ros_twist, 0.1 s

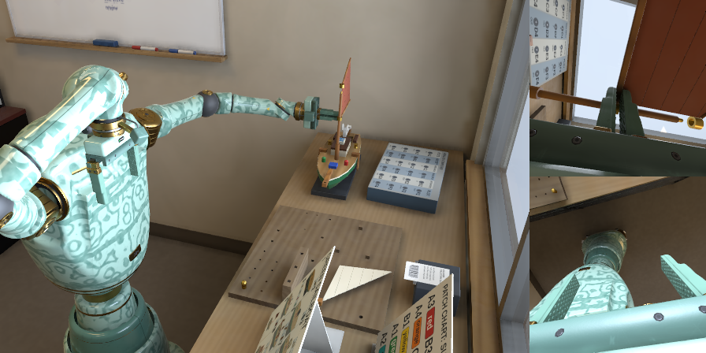R 302 -200 1278, 0 0 -100, 0 -100 0, 110. L 590 701 1106, 100 0 0, 0 0 100, 7. Base. Camera 884 -926 1800, -29 82 -50, 94 33 -1

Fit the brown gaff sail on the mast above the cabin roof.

right_twist: {linear: {x: 0.000, y: 0.000, z: 0.000}, angular: {x: 0.00, y: 0.00, z: 0.00}}
right_gripper: {position: 0.110}
left_twist: {linear: {x: 0.002, y: -0.002, z: -0.005}, angular: {x: 0.00, y: 0.00, z: 0.00}}
left_gripper: {position: 0.000}
cmd_vel: {linear: {x: 0.000, y: 0.000}, angular: {z: 0.00}}
